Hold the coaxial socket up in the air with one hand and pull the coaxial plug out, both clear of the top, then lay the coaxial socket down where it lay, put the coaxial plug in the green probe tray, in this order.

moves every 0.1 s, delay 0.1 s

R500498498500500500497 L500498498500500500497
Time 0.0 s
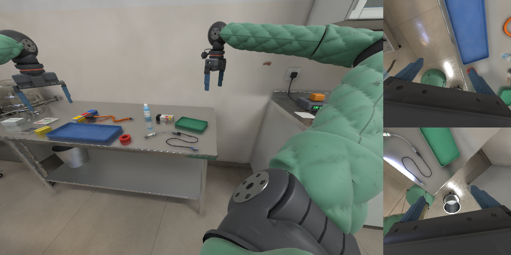C531 R529543412500600500566500575110e636505345 L353554377500600500565500576110e352519252

R499500498 L506499500
R497502498499499501491 L514501502500499499493
R494506497497497502500 L527504506499497498500
R491509496496496503493 L539506510498496497492
R489513495495495503500 L551509514498496496500e518506528
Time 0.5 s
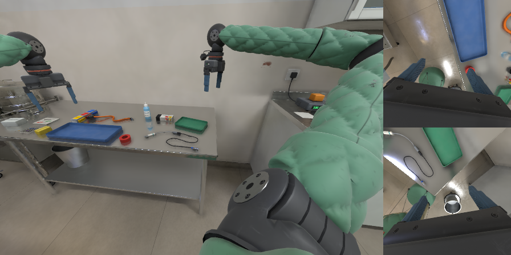C531 R527546411498600496563504578094e636507348 L363556380502600498563500578093e354520256

R488515495494495503492 L558511516498495496492e521505530
R487516494493495504500 L561511517498494496500
R487515494494494504492 L563512517498494495493
R488516494494494504500 L563513517498494495500e525513534
R488517494494494504493 L562513516498495495492e527512534
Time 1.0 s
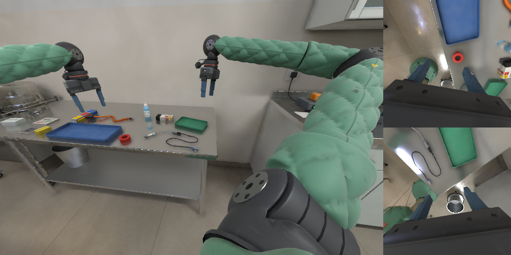C531 R520555409492599484554517582078e634516355 L394563390510599495555499584078e364522268

R489518495493495504500 L562514516498495495500e529512534
R490518495493495504492 L562516517497494495492e531515533
R491517495494494504500 L562516517497494495500e532517533
R491517495494494504492 L561517516498494495493e532519533
R492517495494494504500 L559518516498494495500e534519532
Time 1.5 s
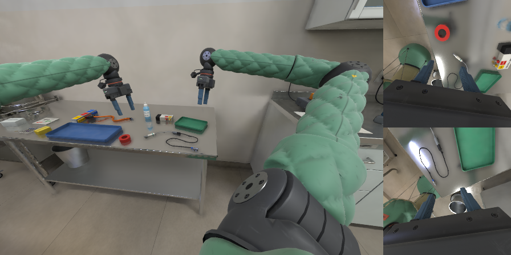C531 R515565407488595472544531584055e631525361 L426572399519598491546499589055e377528282

R492518495493494504493 L559520516498494495492e536520532
R493519495493494504500 L561522516498495495500e538523532
R493519495493495503493 L559523516498495496493e539523529
R494517496494495503500 L555524515498494496500e539523528
R495516496495495503496 L549524513498495496497e537523524
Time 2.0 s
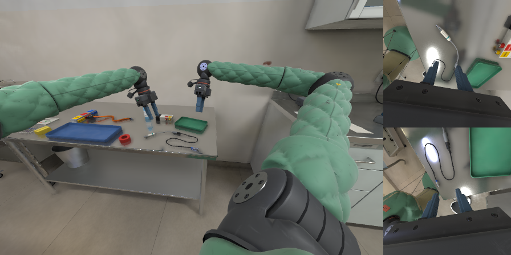C531 R511575405485590459533543584041e629533366 L456584408528595489536500593040e393536295

R496513496496496503500 L541522511499496496500
R497511496497497502500 L534520508499497497500
R498507498498498502500 L523513505500498498500
R499504498 L515509503
R500501499500500500500 L507504501
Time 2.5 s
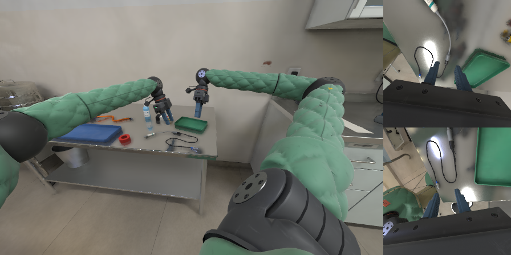C531 R509581404484587453527549583037e628536368 L472594412533594489532500595037e403543301

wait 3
R500498498
hold
R500497498 L500497498
R500496497 L500497497
L500497497
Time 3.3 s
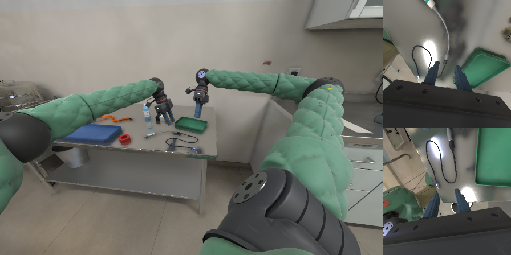C531 R509581404485587454528549583037e628537368 L472594412533594489532500595037e403544301

hold
hold
L500500498500500500495
L503507497500499500500
L505515496500498501500
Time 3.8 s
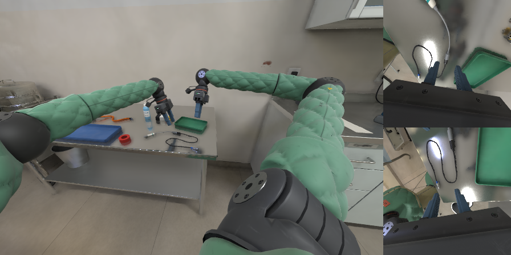C531 R509581404485587454528549583037e628536368 L473595412533594489532500595032e402544301

L506523496500498501500e507514504
L505526496501498500500e504515503
L503524497
L501519497500499500500
L501513498
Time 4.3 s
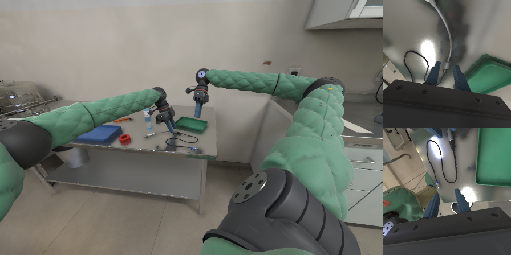C531 R509581404485587454528549583037e628536368 L475608411533594490529500596032e401549301

L501507498
hold
hold
L500498499500500500467
hold
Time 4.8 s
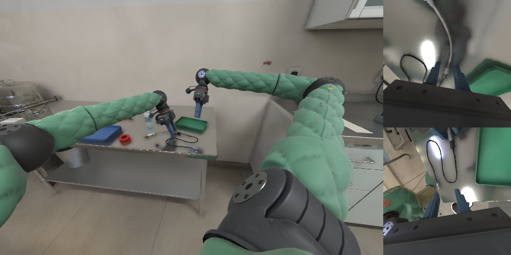C531 R509581404485587454528549583037e628536368 L475610411532594490529500596031e401551302

hold
hold
hold
hold
R497499499498500501500 L500495498
R492501501496500502497 L500492498
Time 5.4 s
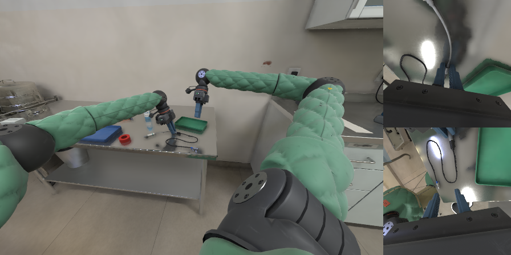C531 R509581404484587453527550582037e628537368 L475609411532594490529500596011e401551302

R486503503492500503500 L498487498501500500500
R481504504489499503500 L497483498503500499500
R477505506486499504500 L494480498509500497500
R474506506484499505500 L493478499515500496500e476495487
R472506506484500505500 L490477498518500494500e469496483
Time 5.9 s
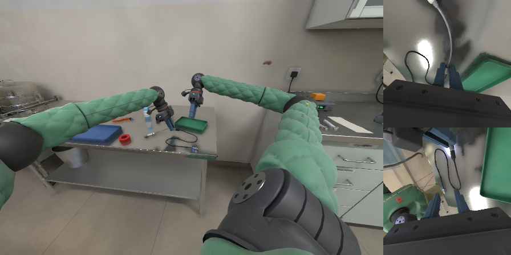C531 R498584407479574436523567570034e618563379 L473602411535594501528488595011e394547297

R472505507484499505500 L490478497519500494500
R473505507484499505500 L489481497517500494500
R473506507484499505500 L490484497515500495500
R476505507486499505500 L493488498511500497500
R480504506488499504500 L496493498506500498500
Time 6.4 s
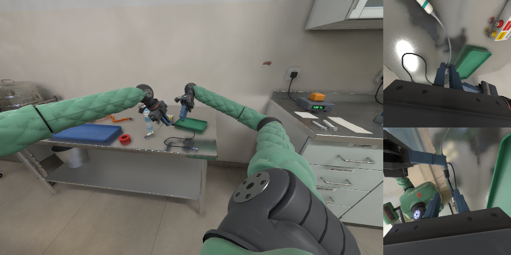C531 R485588412475551418515586549034e600590388 L468594410543586526526460588011e378546287

R486501504491500503500 L499496498503500499500
R492500502494500502500
R496499500 L500497498
hold
hold
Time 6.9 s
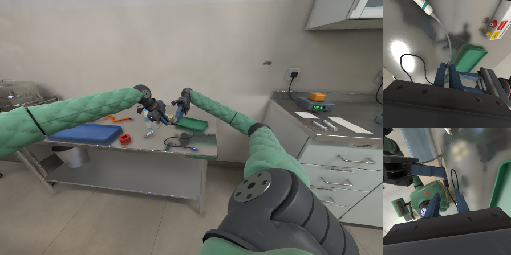C531 R480589413474542413512591540034e594596389 L468593410544585528526458587011e376547286

hold
L500499499
hold
hold
R502498499 L501499499
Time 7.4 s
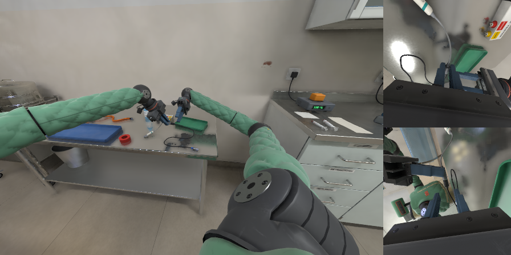C531 R481589414474542413512591541034e594596389 L468593410544585528526458587011e377547286

hold
R501498499
hold
hold
L500498499
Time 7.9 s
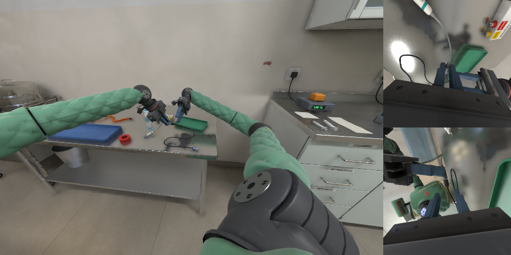C531 R481589414474542413512591541034e594596389 L468593410544585528526458587011e377547286

R498499497
R495501495
R491504491500499500500
R489506487500498500500
R489506486
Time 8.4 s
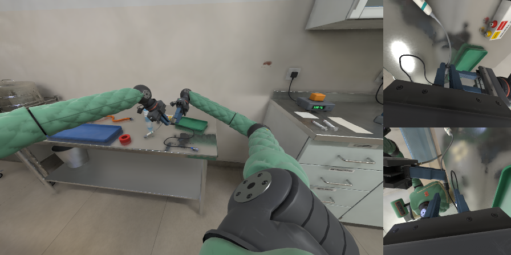C531 R478591411475542413512591541034e592598389 L468593410544585528526458587011e377547286

R491505486
R494504488
R497503491
R499501494
hold
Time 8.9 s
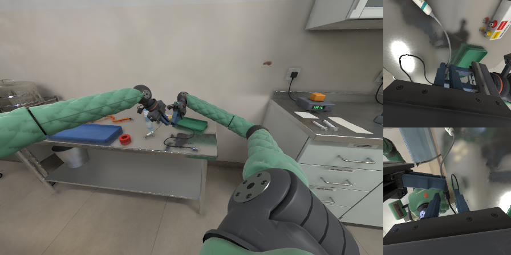C531 R475594406475542413511591541034e592600389 L468593410544585528526458587011e377547286

hold
R500498499500500500466
hold
hold
hold
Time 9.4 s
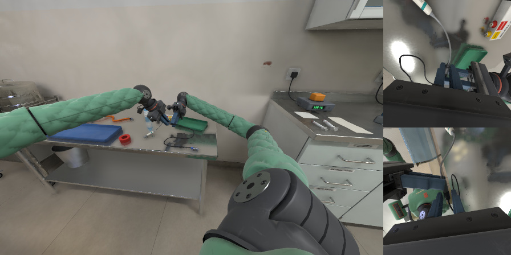C531 R475594406475542413511591541012e592600389 L468593410544585528526458587011e377547286

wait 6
R499498499
hold
hold
hold
hold
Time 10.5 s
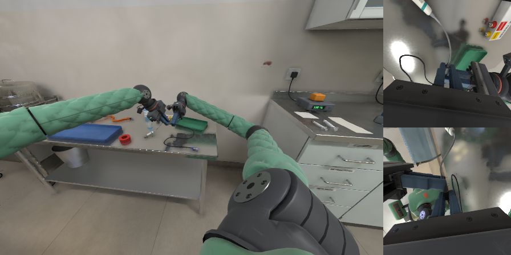C531 R474594406476542413511591541011e592600389 L467593410544585529526458587011e377547286

R501498498
R503498498
R505498497
R507498497
R509498496
R511498495
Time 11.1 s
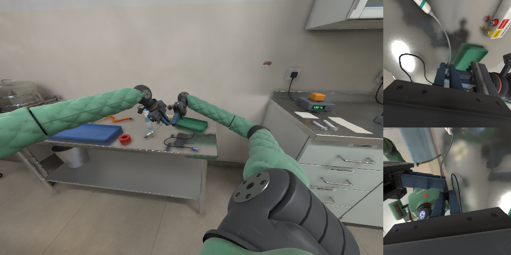C531 R476594406475542413511591541011e595599388 L469593410545585528526458587011e377548286

R513498495
R514497495
R514498495
R514498495
R512498495
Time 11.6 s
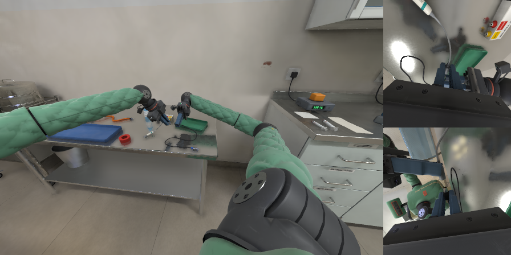C531 R482594404475542413511591541011e602593386 L468593410544585528526458587011e377547286

R510498496
R507499497
R504498498
R502498498
hold
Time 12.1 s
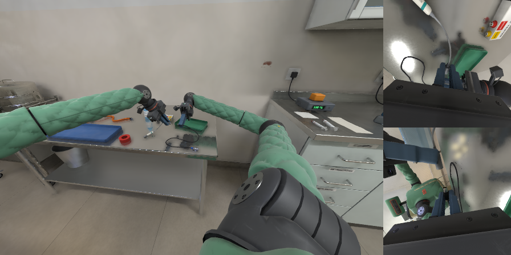C531 R486594403475542413511591541011e606590385 L468593410544585528526458587011e377547286

hold
hold
R504498498 L503502499496500501500
R507498497 L507506500491500503500
R512498496 L512512501486500505500
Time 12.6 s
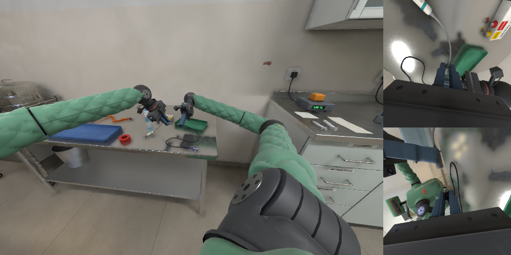C531 R487593402475542413511591541011e608588384 L468594410543587525526461588011e380547289

R514499495 L513515501484500505500
R515499495 L512517500483500505500e543504526
R514498494e509484497 L509517499483500505500
R514497494e509480497 L507516498484500505500
R514498495 L506515498488500504500
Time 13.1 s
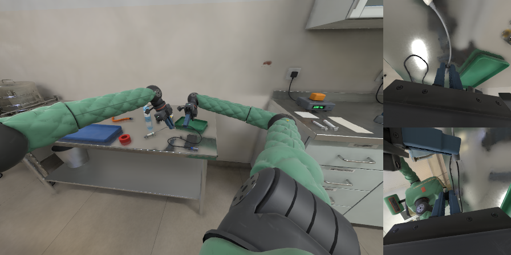C531 R493593400475542413511591540011e615575381 L474603411535593498528491595011e397547299

R513498495 L504513498493500503500
R511498495 L502511499
R509498496 L500507499
R506498497 L500503499500500500521
L500501498
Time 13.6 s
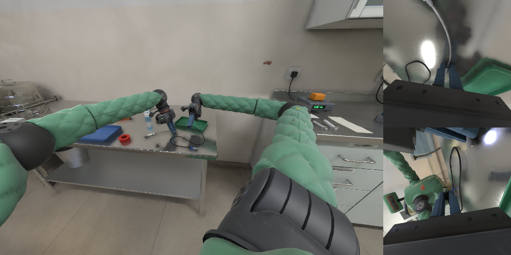C531 R499593399475542413511591541011e619561379 L475609411532594490529500596011e402550302

hold
R501498499
L500498499
hold
hold
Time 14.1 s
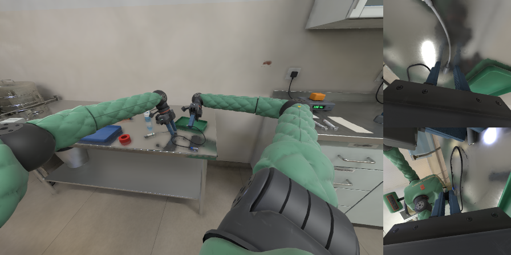C531 R499593399475542413511591541011e619561379 L475610411532594490529501596032e402550302

hold
hold
hold
L500497498
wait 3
R501498506506502497500 L496488499
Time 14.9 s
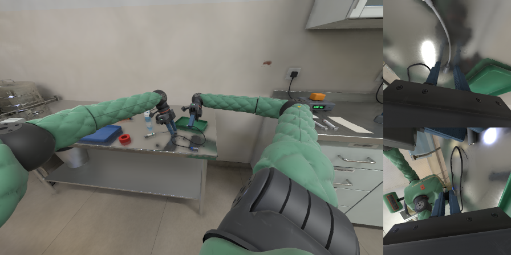C531 R499593399475542413511591541011e619561379 L475609411532594490529501596032e402550302

R501499514512504494500 L492476500
R501499522518505491500 L485466502
R501500527521507489500 L480462503500500500534e508486502
R501501530523508489500 L475461505e508485501
R502502531524507489500 L474463506500500500540
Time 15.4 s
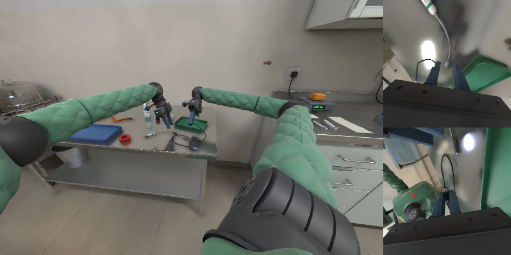C531 R499594410476566429527575561011e618564379 L468596413532594490529501596045e401542300

R502504531524507488500 L473468506500500500540
R502505532524508488500 L476474505500500500536
R502508530524508489500 L483481503
R503511529524507489500 L489487501
R503514525523507489500 L495494499
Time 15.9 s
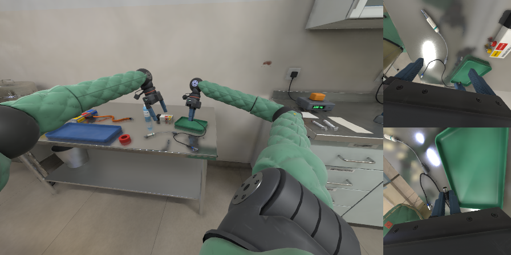C531 R500598426485593466549537579011e614571382 L456583416533594490528501596110e401538299

R503517522521507489500 L498497499
R503517514518505491500
R503516510516504492500
R502512504510503495500
R501509501
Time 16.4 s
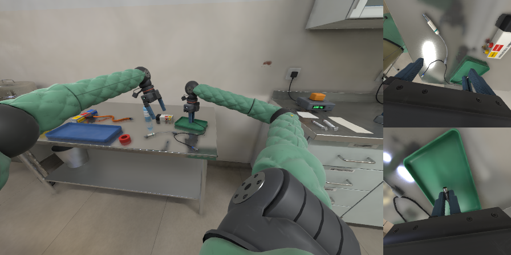C531 R501607436500600499560501580011e613573382 L456582416532594490528501596110e401538299

R500506499
R500504499500500500521
hold
hold
hold
